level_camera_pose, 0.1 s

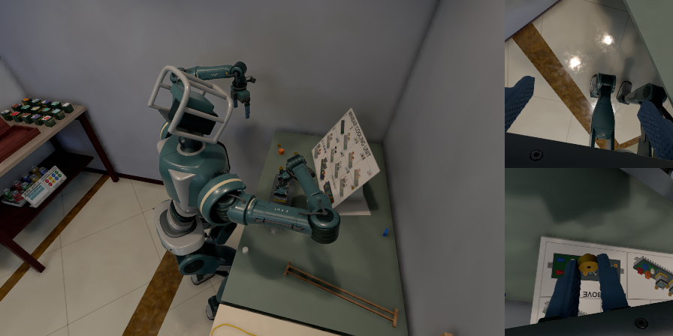R 228 886 787, 38 90 20, -46 -1 89, 19. L -73 730 1177, 0 100 0, 51 0 -86, 110. Base. Camera 1011, -2 69 72, 100 2 0
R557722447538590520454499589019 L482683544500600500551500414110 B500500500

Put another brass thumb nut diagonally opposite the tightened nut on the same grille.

R549720457537589526445499583000
